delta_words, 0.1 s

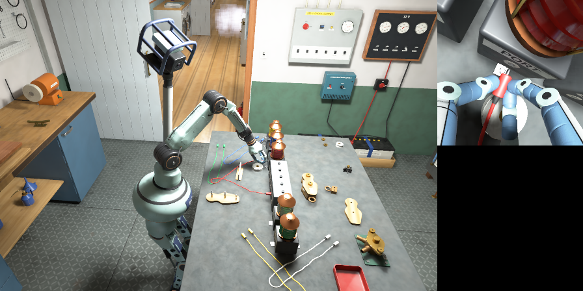R 298 1148 1496, 52 84 -11, -11 -6 -99, 7, tips 0 -23 145, 6 1 147, -4 2 146. Base. Camera 1196, 1 57 82, 100 -1 0

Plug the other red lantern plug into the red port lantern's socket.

R right 6 up 1 near 1 tipaway 0 open 7t500513494i480491486m519490487 B500500500
